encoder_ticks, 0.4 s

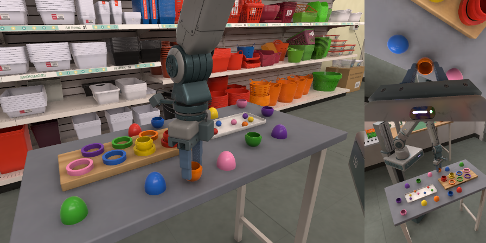R joints -33 39 -33 122 42 31 -31, 477 43 32, 0 0 -100, 0 -100 0, 44. Torso joints 537. Base. Camera 291 424 304, 44 -82 -36, -89 -46 -4
1669,2491,1672,3438,2525,2399,1693,44,537,0,0,2048

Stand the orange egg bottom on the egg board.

1627,2445,1584,3388,2450,2506,1744,41,535,0,0,2048
